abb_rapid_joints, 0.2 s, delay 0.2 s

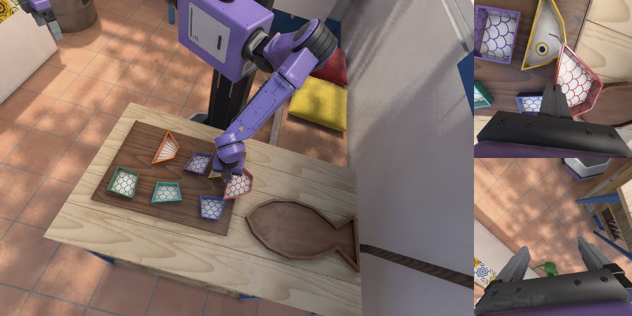R joints 150 4 -26 90 31 -72 -10, 506 -431 222, 0 0 -100, 0 100 0, 94. L joints 152 34 -5 110 -32 -57 60, 441 410 98, -7 11 -99, -50 86 13, 3. Torso joints 677. Base. Camera 808 563 879, -49 -20 -85, -62 76 19
T_ROB_R: MoveAbsJ [149.6,4.2,-26.3,90.3,30.8,-71.7,-10.5], vmax, fine, tool0;
T_ROB_R: g_MoveTo 94.0;
T_ROB_L: MoveAbsJ [152.4,33.6,-5.2,109.5,-32.5,-57.1,60.3], vmax, fine, tool0;
T_ROB_L: g_MoveTo 3.4;
Set_torso [677.0];
Set_base [0.0,0.0,0.0];

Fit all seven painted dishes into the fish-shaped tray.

T_ROB_R: MoveAbsJ [149.7,4.2,-26.3,90.3,30.8,-71.7,-10.5], vmax, fine, tool0;
T_ROB_L: MoveAbsJ [161.1,44.6,-18.9,103.2,-36.8,-61.3,47.9], vmax, fine, tool0;
T_ROB_L: g_MoveTo 0.0;
